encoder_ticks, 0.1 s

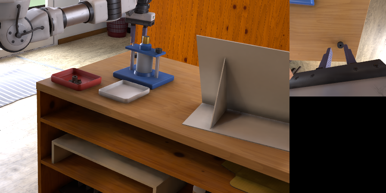R joints -13 95 -92 37 96 -93 7, 835 369 76, -1 0 -100, -69 72 1, 35. Torso joints 579. Base. Camera -37 -1320 608, 44 81 -38, 89 -45 7
1901,3130,996,2475,3138,990,2122,35,579,0,0,2048

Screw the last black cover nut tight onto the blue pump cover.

1856,3089,1018,2402,3093,1011,1911,35,586,0,0,2048
